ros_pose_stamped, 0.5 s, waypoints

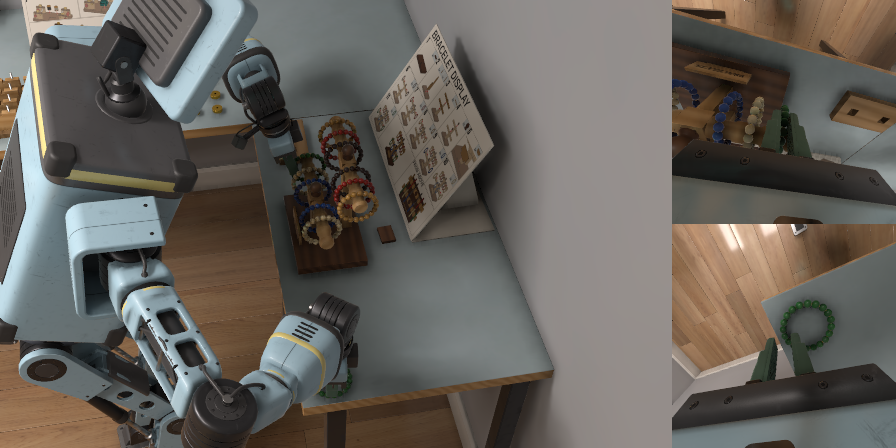R 367 -387 45, -1 0 -100, 27 96 0, 20. L 433 131 110, 26 -3 -97, 11 99 0, 10. Base. Camera 92 -1253 1481, 21 64 -74, 96 -29 1
right_pose: {position: {x: 0.3665, y: -0.3871, z: 0.0448}, orientation: {x: -0.135, y: -0.991, z: -0.002, w: 0.005}}
right_gripper: {position: 0.0204}
left_pose: {position: {x: 0.4332, y: 0.1314, z: 0.1101}, orientation: {x: 0.053, y: 0.990, z: -0.009, w: 0.131}}
left_gripper: {position: 0.0102}
base: {forward: 0.0000, left: 0.0000, turn_left: 0.000}

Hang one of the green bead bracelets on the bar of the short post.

right_pose: {position: {x: 0.3665, y: -0.3871, z: 0.0308}, orientation: {x: -0.135, y: -0.991, z: -0.002, w: 0.005}}
left_pose: {position: {x: 0.4326, y: 0.1295, z: 0.1061}, orientation: {x: 0.054, y: 0.990, z: -0.007, w: 0.132}}
left_gripper: {position: 0.0000}
base: {forward: 0.0000, left: -0.0001, turn_left: 0.000}
